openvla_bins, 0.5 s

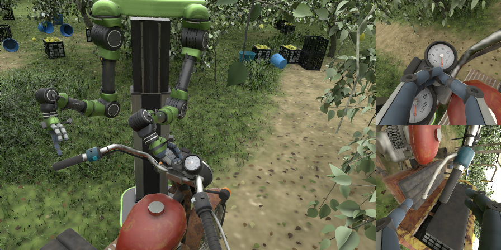R -550 89 1182, 49 79 -37, 44 -59 -68, 102, tips 0 -60 145, 12 59 147, -12 59 147. L -41 144 1174, 68 48 55, -3 77 -64, 0, tips 0 8 142, 12 -1 143, -12 -13 146. Camera 1818, 6 -87 -49

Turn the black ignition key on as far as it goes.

129 136 125 130 185 116 206 128 128 128 128 128 128 128 128 128 127 128 128 127 128 128 0 128 128 128 128 128 128 128 129 127
